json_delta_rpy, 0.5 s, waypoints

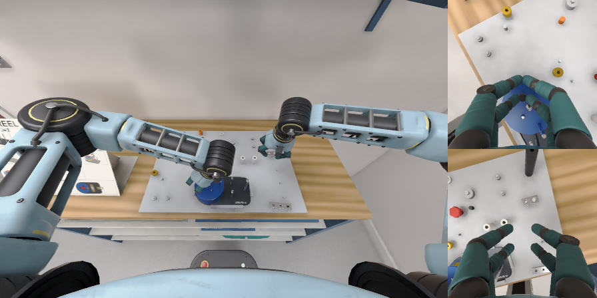R 464 -179 146, 29 -7 -95, -26 -97 0, 27, tips 19 -22 131, 19 22 131, -19 22 131, -19 -22 131. L 374 90 100, 22 37 -90, 86 -51 1, 0, tips 19 7 130, 19 -7 130, -19 -12 131, -19 14 131. Base. Head 0 52. Camera 130 -1 581, 62 0 -78, 0 -100 0

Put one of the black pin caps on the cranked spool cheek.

{"right": {"position": {"x": 0.0, "y": -0.1, "z": -0.1}, "index": {"index_x": 0.0, "index_y": 0.1, "index_z": -0.1}, "middle": {"middle_x": 0.0, "middle_y": 0.4, "middle_z": -0.1}, "ring": {"ring_x": 0.0, "ring_y": -0.1, "ring_z": -0.1}}, "left": {"position": {"x": 0.2, "y": -0.3, "z": -10.3}, "thumb": {"thumb_x": 0.0, "thumb_y": -1.6, "thumb_z": -0.7}, "index": {"index_x": 0.0, "index_y": 3.0, "index_z": -1.6}, "middle": {"middle_x": 0.0, "middle_y": 4.8, "middle_z": -1.9}, "ring": {"ring_x": 0.0, "ring_y": -5.1, "ring_z": -2.3}}, "base": {"forward": 0.0, "left": 0.1, "turn_left": 0.0}}
